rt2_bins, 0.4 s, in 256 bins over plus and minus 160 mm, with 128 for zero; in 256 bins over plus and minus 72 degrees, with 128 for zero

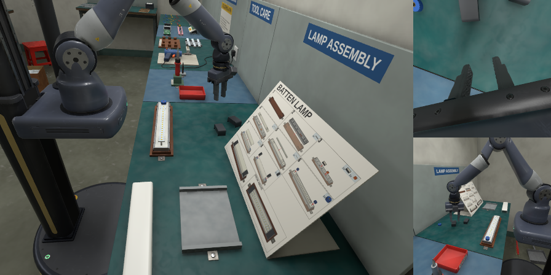R 557 144 98, 8 1 -100, -76 -64 -7, 36. Base. Camera 348 -779 527, 15 81 -57, 99 -12 9

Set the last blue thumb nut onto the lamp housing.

0 209 113 126 121 126 190 170 128 128 128
